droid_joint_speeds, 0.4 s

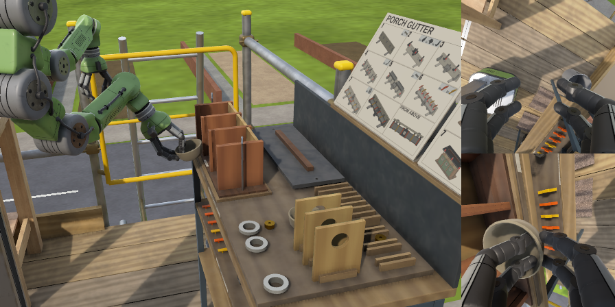R joints -47 -18 46 71 118 104 32, 456 26 76, 50 -18 -85, -80 28 -53, 4, tips 18 -11 146, 18 9 147, -18 8 146, -18 -9 146. L joints 55 -6 59 56 127 138 -93, 330 561 133, 0 0 -100, 97 26 0, 46, tips 18 31 146, 18 -31 147, -18 -31 147, -18 31 147. Torso joints 840. Base. Camera 42 -1216 685, 39 82 -43, 90 -44 -2

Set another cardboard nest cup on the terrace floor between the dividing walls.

[0.17, 0.17, -0.08, -0.13, 0.11, -0.15, -0.06, 1.00, 0.002, 0.059, -0.046, -0.003, -0.072, -0.075, -0.003, -0.074, -0.071, -0.003, 0.070, -0.069, 0.00, 0.00, 0.00, 0.00, 0.00, 0.00, 0.00, 0.63, 0.000, 0.000, 0.000, 0.000, 0.000, 0.000, 0.000, 0.000, 0.000, 0.000, 0.000, 0.000, 0.000, 0.000, 0.000, 0.000]
